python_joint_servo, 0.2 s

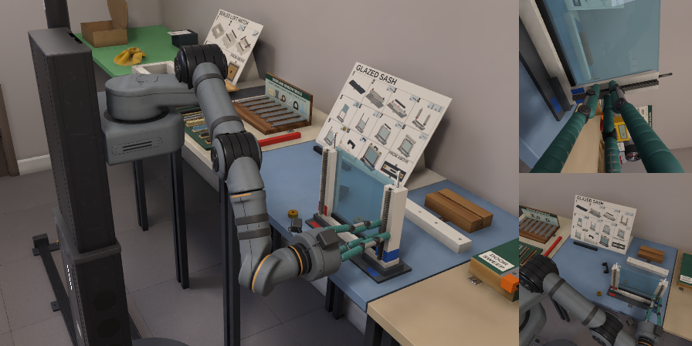R joints 23 76 105 44 42 117 -128, 432 -473 110, 100 2 -1, 0 50 87, 23. Torso joints 872. Base. Camera -292 -1225 769, 44 78 -45, 87 -49 1
arm.servo_j([0.409, 1.323, 1.830, 0.761, 0.735, 2.035, -2.234])
arm.gripper.move(0.023)
torso.move(0.872)
base.move(0.000, 0.000, 0.000)

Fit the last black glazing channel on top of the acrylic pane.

arm.servo_j([0.420, 1.345, 1.820, 0.766, 0.683, 2.056, -2.249])
